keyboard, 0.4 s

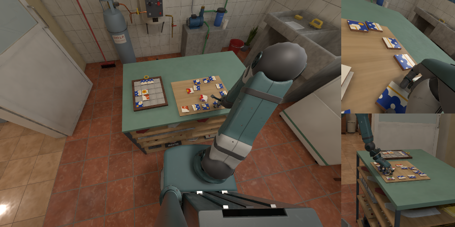R 355 710 499, -17 97 17, 69 0 73, 29, tips 18 17 109, 16 77 109, 6 45 63. Base. Camera 723, 0 87 50, 100 0 0

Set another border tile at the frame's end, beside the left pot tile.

> r6 x2 thumb 3 -20 7 index -3 19 7
